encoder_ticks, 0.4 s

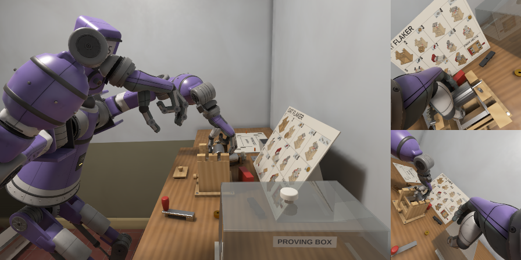R joints 117 76 -42 102 96 -84 4, 490 -340 318, 19 9 -98, 89 41 21, 38, tips 15 20 124, 24 73 125, 6 73 125, -10 41 66. L joints 141 3 -110 62 97 -73 57, 614 -47 137, -26 4 -97, -97 0 26, 46, tips 15 -16 125, 23 -77 126, 6 -77 126, -10 -41 62. Torso joints 369. Base. Camera 604 -874 437, -9 96 -25, 100 8 -6
3375,2914,1570,3210,3146,1092,2088,38,15,20,124,24,73,125,6,73,125,-10,41,66,3650,2077,802,2751,3148,1215,2699,46,15,-16,125,23,-77,126,6,-77,126,-10,-41,62,369,0,0,2048

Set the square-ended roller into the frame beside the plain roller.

3375,2914,1571,3210,3146,1092,2088,38,15,20,124,24,73,125,6,73,125,-10,41,65,3663,2070,820,2722,3159,1188,2674,45,15,-17,125,23,-77,126,6,-77,125,-10,-41,66,369,0,0,2048
